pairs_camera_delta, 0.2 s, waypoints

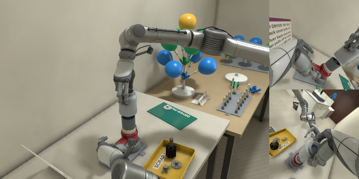R -28 27 956, 5 88 46, -30 45 -84, 67, tips 12 9 134, 26 92 135, 7 93 135, -11 47 60. L -66 193 895, 28 -12 95, 96 10 -27, 55, tips 11 -2 134, 16 -100 135, 6 -47 80, -11 -44 71. Base. Camera 735, -4 -89 -46

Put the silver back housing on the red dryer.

R: position x=-1 y=+11 z=+6 rotation rx=+0.1 ry=-0.1 rz=+0.4 grip=-14 thumb thumb_x=+0 thumb_y=+21 thumb_z=-2 index index_x=-1 index_y=-11 index_z=-1 middle middle_x=+0 middle_y=-11 middle_z=-2 ring ring_x=+0 ring_y=-1 ring_z=+0 | L: position x=+1 y=-1 z=+1 grip=+1 thumb thumb_x=+0 thumb_y=+0 thumb_z=+0 index index_x=+0 index_y=+0 index_z=+0 middle middle_x=+0 middle_y=+0 middle_z=-1 ring ring_x=+0 ring_y=+0 ring_z=-1 | base forward=+0 left=+0 turn_left=+0.0
